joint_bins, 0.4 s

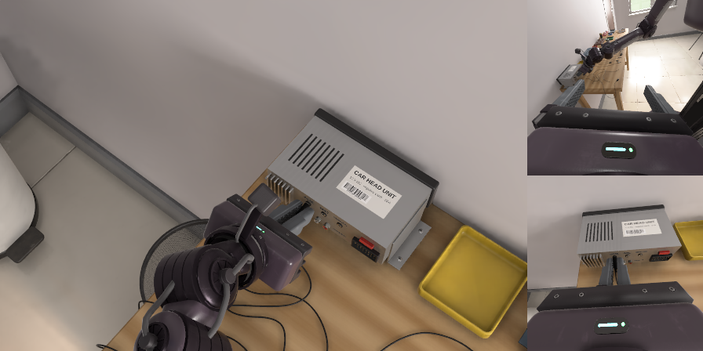R joints 17 33 -37 88 9 -46 -133, 656 -249 856, 81 -13 -57, -16 -99 0, 7. L joints 17 93 -37 124 -19 49 -141, 373 157 1069, 2 -96 -28, -97 5 -25, 110. Torso joints 760. Camera 304 -426 1661, 41 26 -87, 49 -87 -3

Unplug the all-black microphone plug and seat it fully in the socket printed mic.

123 132 126 136 133 126 128 0 128 130 127 129 130 128 129 255 128
